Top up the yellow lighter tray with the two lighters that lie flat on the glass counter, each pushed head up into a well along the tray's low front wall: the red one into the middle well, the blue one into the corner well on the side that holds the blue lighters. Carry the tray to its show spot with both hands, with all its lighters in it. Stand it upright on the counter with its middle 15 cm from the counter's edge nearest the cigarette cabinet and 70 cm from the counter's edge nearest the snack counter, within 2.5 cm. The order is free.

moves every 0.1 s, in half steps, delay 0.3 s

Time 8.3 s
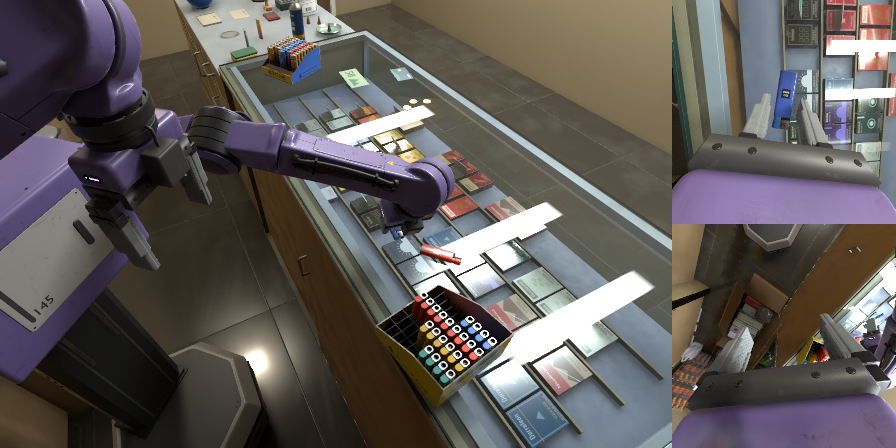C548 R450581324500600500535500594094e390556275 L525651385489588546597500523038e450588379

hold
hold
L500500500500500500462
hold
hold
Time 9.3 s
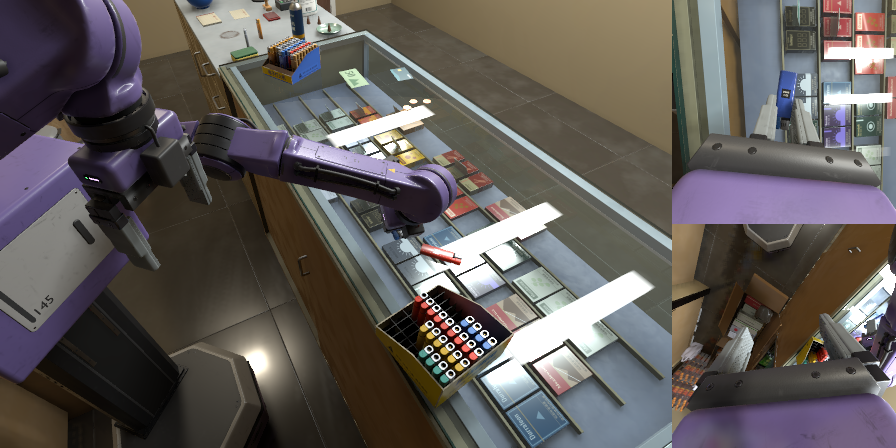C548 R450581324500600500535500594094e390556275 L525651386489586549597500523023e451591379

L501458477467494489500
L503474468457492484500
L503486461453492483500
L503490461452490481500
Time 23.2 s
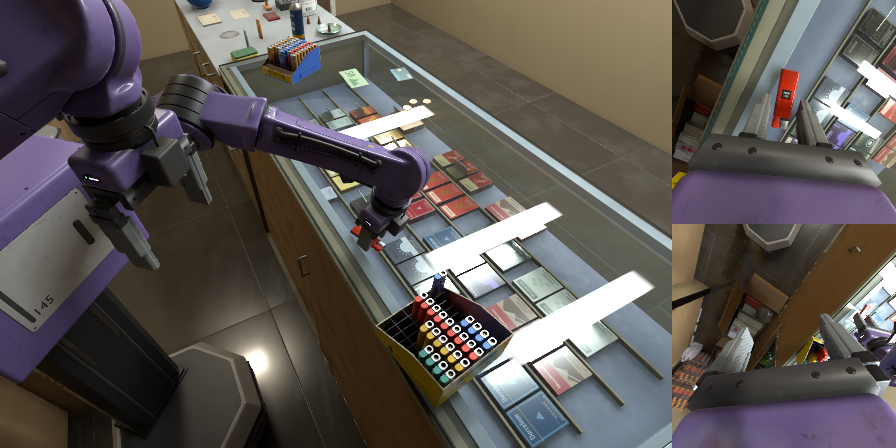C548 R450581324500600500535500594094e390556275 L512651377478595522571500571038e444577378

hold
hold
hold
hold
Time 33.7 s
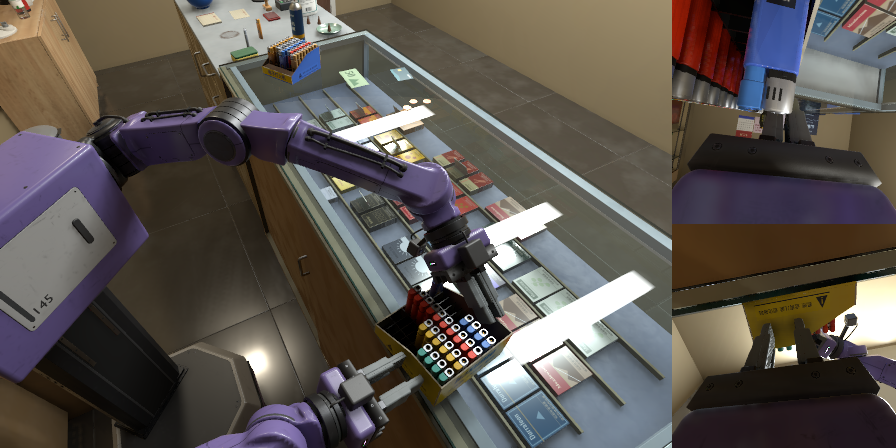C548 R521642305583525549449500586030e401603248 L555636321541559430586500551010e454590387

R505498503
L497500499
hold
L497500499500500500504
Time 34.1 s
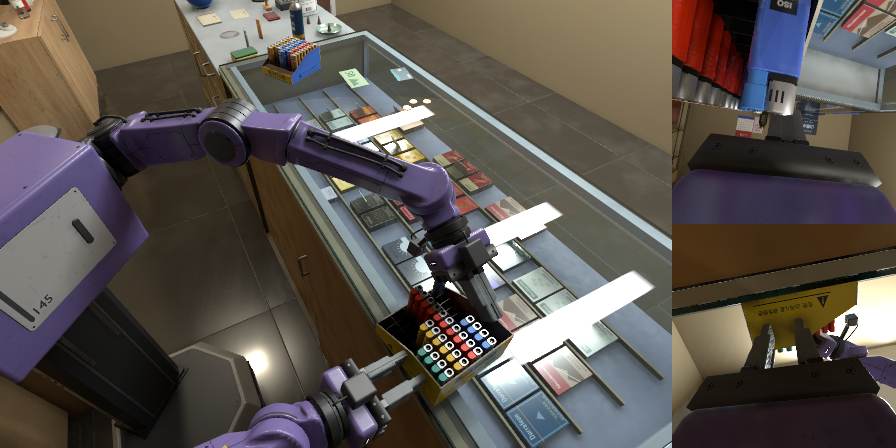C548 R522642306583524550449500586030e402603249 L555636321541559431586500551001e454590387

hold
hold
hold
hold
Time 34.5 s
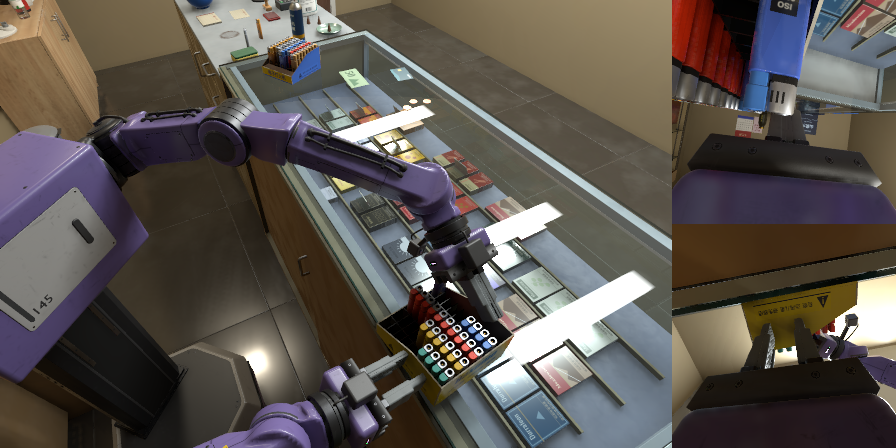C548 R522642306583525550449500586030e402603249 L555636321542559431586500551001e454590387

R501478504 L496478499
R500456508 L495456506
R496434533499498498500 L489434533500498500500e481440514
R487430560500496500500 L480428565498496501500e470412532
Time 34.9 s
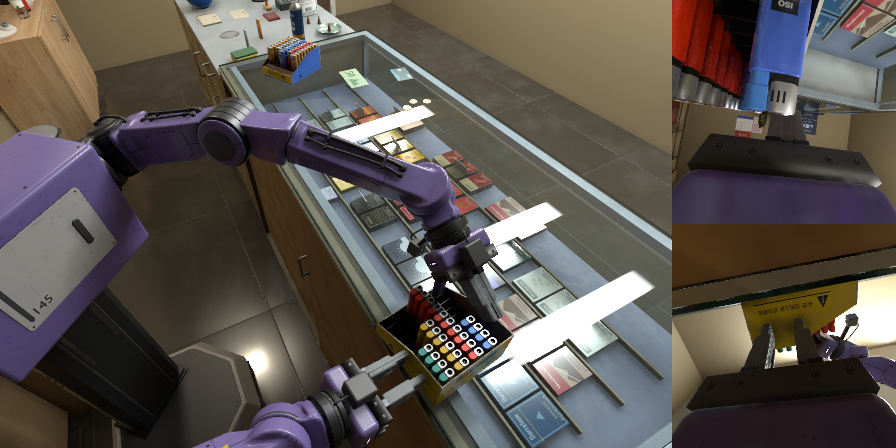C548 R522642306583524550449500586030e402602249 L555636321542559431586500552001e454590387

R478446593500492500500 L473440603497492499500e463394556
R474466613500490500500 L466462626498490501500e460396575
R472488626500488500500 L463484637498488501500e460406586
R473498630500488500500 L462496640499488503500
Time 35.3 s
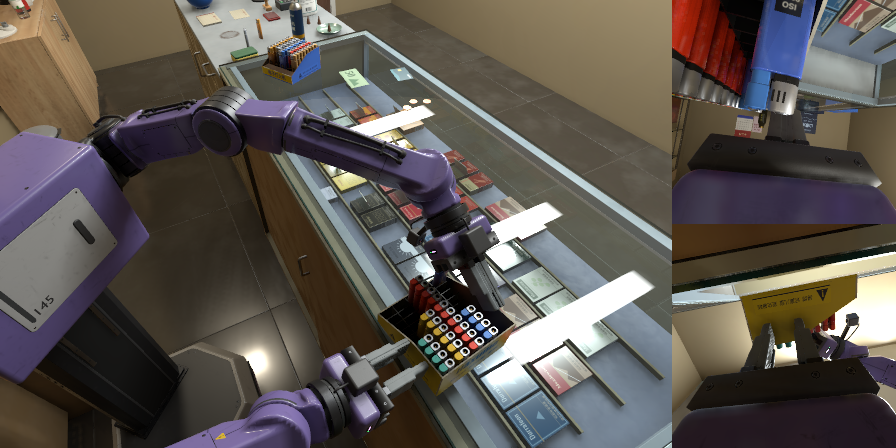C548 R522635309583524550448500586030e402598250 L554629325542559431585499552002e452583389

R473498628502488499500 L462500640499488503500
R473498628502488499500 L460500640499488503500
R471498630502486499500 L460498642501488502500
R471498630499486498500 L461498644501488502500
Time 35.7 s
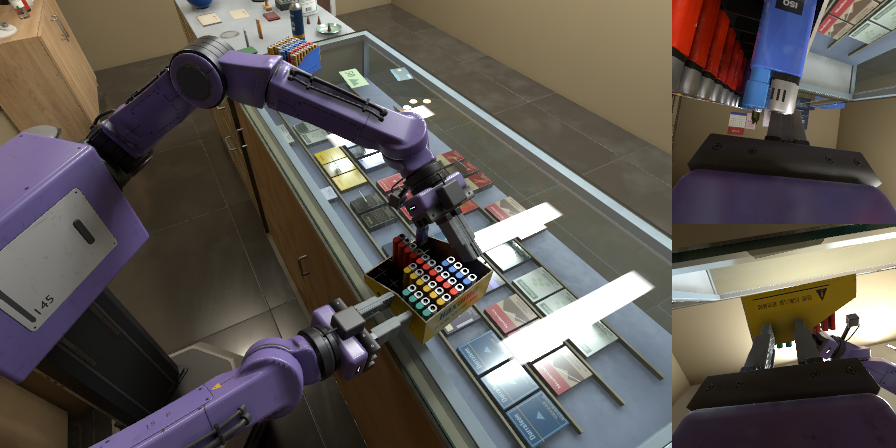C548 R519631327580525555443500582030e404604252 L550625345547558434582499557002e446568401

R471500630499486498500 L460500642501488502500e457468578
R473500630500488500500 L462500642499488503500e456474574
R471500630500488500500 L462500642499488503500e455478571
R473498630500488500500 L462498642498488501500e455484571
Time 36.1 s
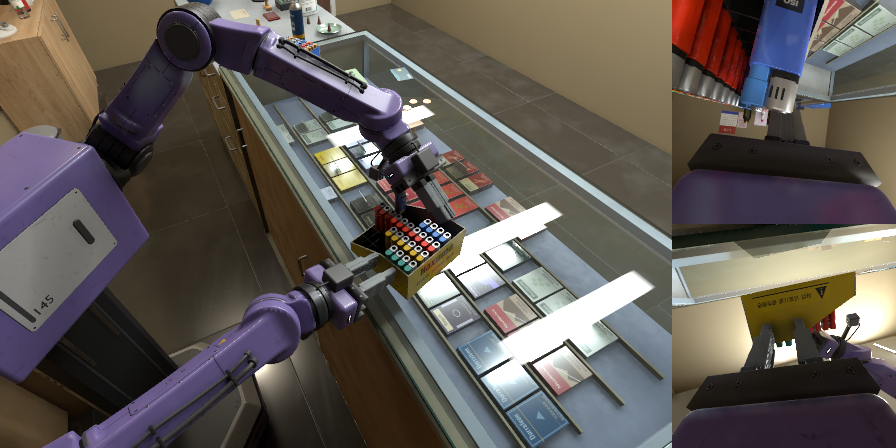C548 R514631347576524560438500578030e409609259 L544625367551559437578499562002e440560415

R471498630500488500500 L460498642498486501504
R471500630500488500500 L460500642498486501500
R471500630500488500500e520504590 L460500642499486503500
R473500630500488500500e515506596 L462500642499488503500
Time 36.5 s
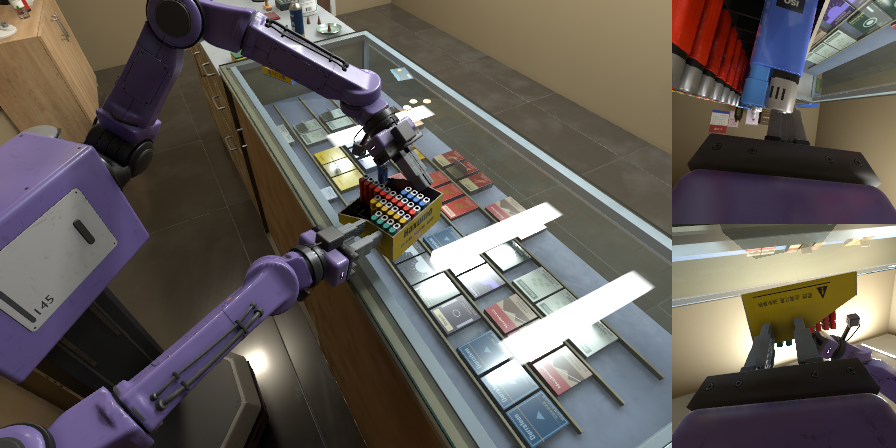C548 R511631367572524565433500574030e414612270 L539625388555559440574499567002e433556427

R472506626500488500500e511504597 L464506639499488503500
R474514619502488499500e504508595 L466514632501488502500e475502539
R479538594500490500500e501522577 L472536605501490502500e491508526
R485554565e497536558 L481554573e507516521
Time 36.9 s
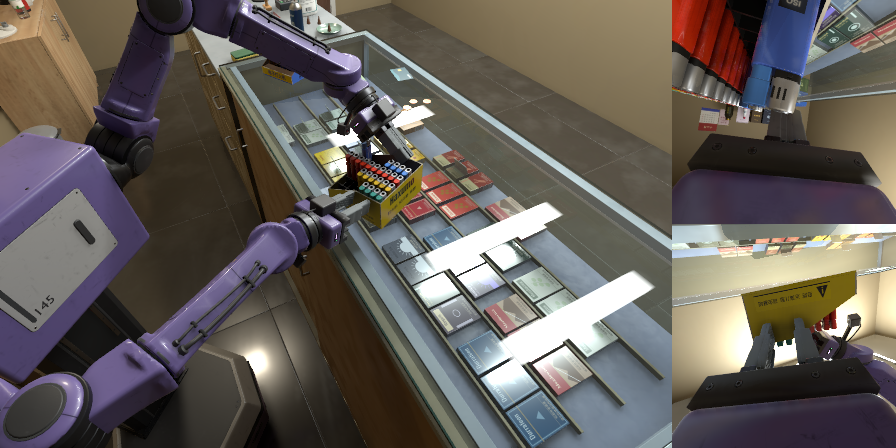C548 R507631387567525570428500570030e417613284 L533625410559558444569499572002e426555437

R491560532500496500500 L489558539500496500500e514520519
R495552512 L495552516
R499534503 L497534505
hold
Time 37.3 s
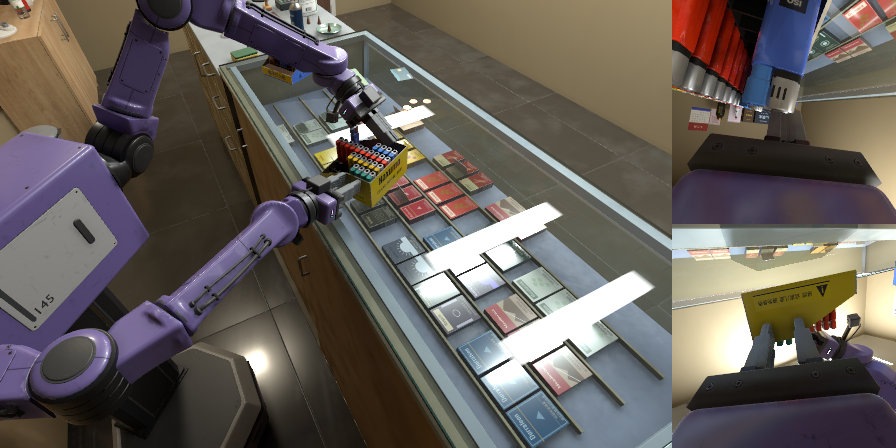C548 R503635404563525573424500565030e418615297 L528629428562559447565499576002e423556442

hold
hold
hold
R497498497 L500502500500500500515
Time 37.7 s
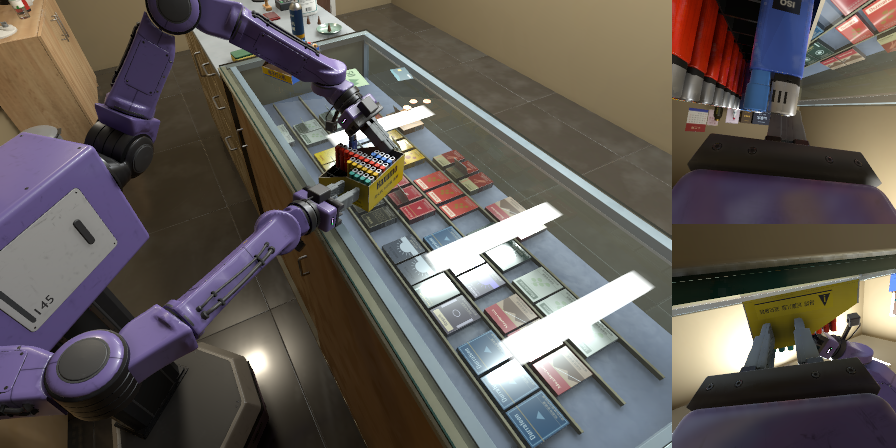C548 R503642405563524574424500565030e417620299 L528636430562558448565500576001e424558445

R491492490 L500500500
R486486483 L500482500
R480480475 L500458500
R476476470 L496426499e486464456
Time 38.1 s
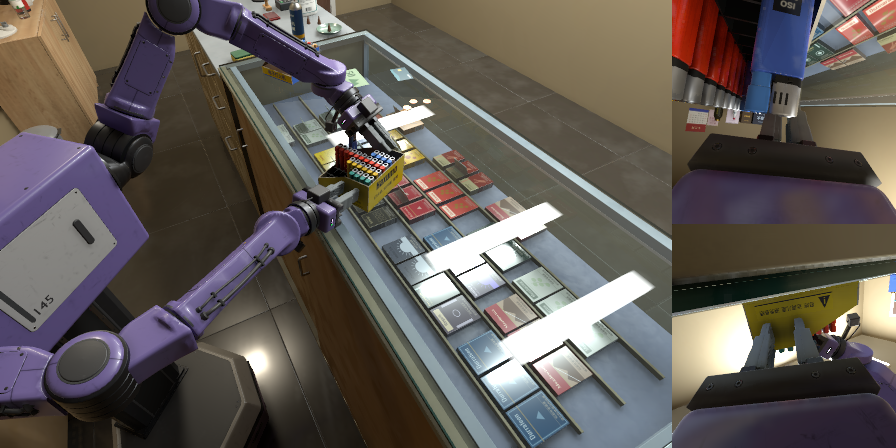C548 R503642405563524574424500565030e417621299 L528636430562558448565500576016e424558445

R473474467 L489404499e484452429
R472474469 L475398501e478444415
R476476470 L461402502e468446418
R478478475 L453418504e465454429
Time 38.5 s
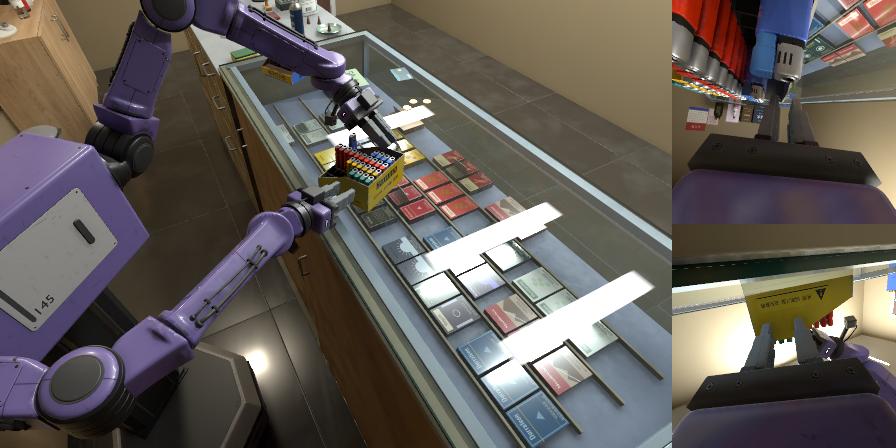C548 R500640402563524574424500565030e417621293 L527630430562558448565500576016e423556443

R481484481 L454434506e468464443
R488488487 L466460504e478478463
L482480503
hold
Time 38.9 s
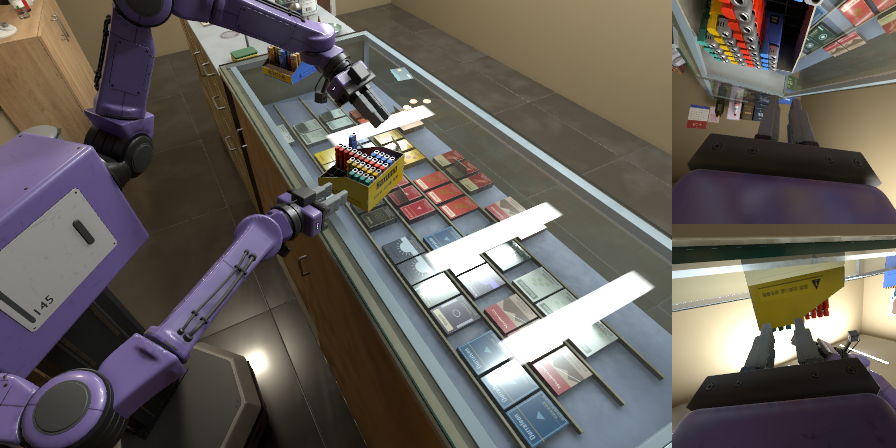C548 R496636397563524574424500565030e417620286 L522615431562559448564500576016e419548431

hold
hold
hold
hold
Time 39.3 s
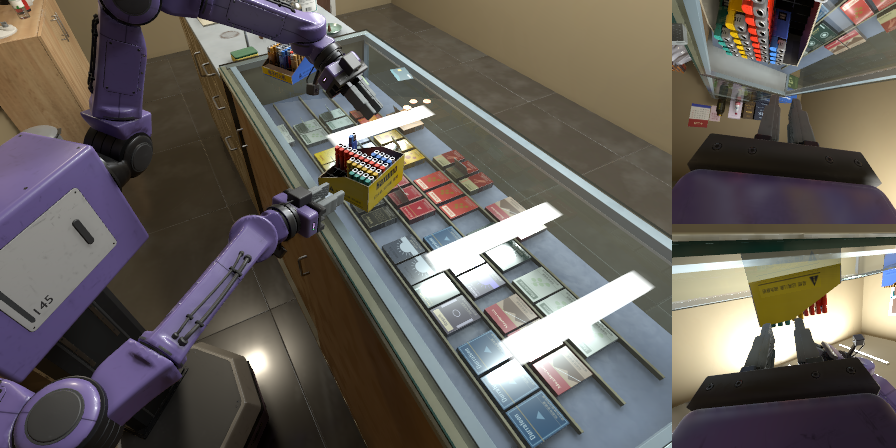C548 R495635396563524574424500565030e416620284 L519612431562558448565500576016e416545426

hold
hold
hold
hold
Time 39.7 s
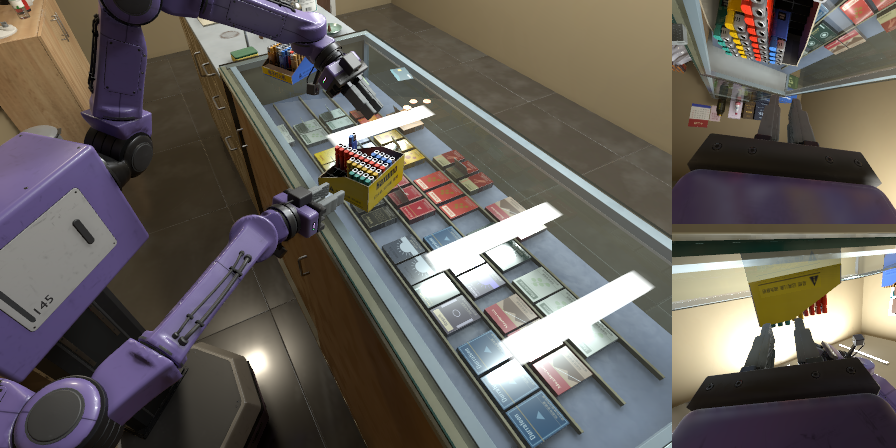C548 R495635396563524574424500565030e416620284 L519612431562558448565500576016e416545426

hold
hold
hold
hold
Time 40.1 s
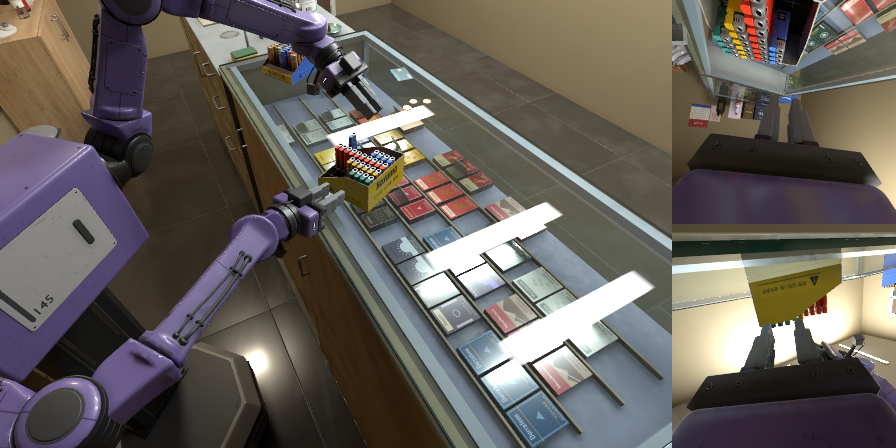C548 R495635396563524574424500565030e416620284 L519612431562558448565500576016e416545426

hold
hold
hold
hold
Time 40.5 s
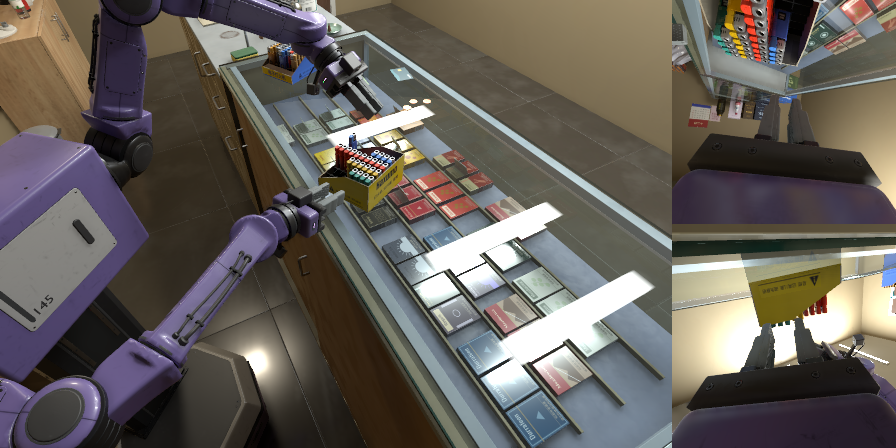C548 R495635396563524574424500565030e416620284 L519612431562558448565500576016e416545426

done
